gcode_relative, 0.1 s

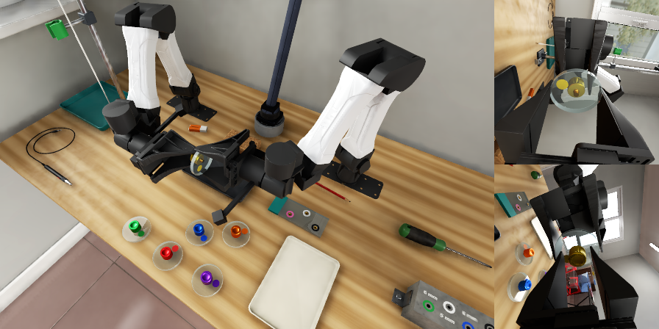R 343 -7 179, 0 100 0, 7 0 100, 40. L 351 16 179, -1 -100 -1, -7 -1 100, 69. Camera 618 312 634, -53 -35 -77, -54 84 -1

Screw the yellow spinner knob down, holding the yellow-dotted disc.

T1 G91 G1 X0.2 Y-0.8 Z-0.6 A-0.1 B-12.6 C-0.1 S39.9
T2 G91 G1 X0.2 Y-0.4 Z0.3 A0.0 B12.3 C0.2 S58.6
